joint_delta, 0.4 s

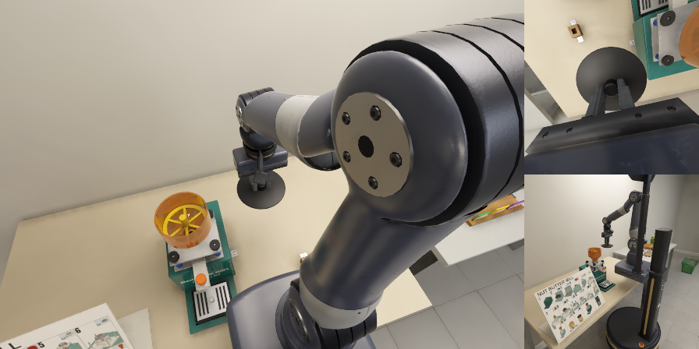R joints -5 9 111 -1 60 5, 363 25 332, 0 -1 -100, 0 100 -1, 23. Torso joints 592. Base. Head -17 53. Camera 12 132 850, 58 -18 -79, -30 -96 0

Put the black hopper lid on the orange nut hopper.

R340461437505603657495 B500500500
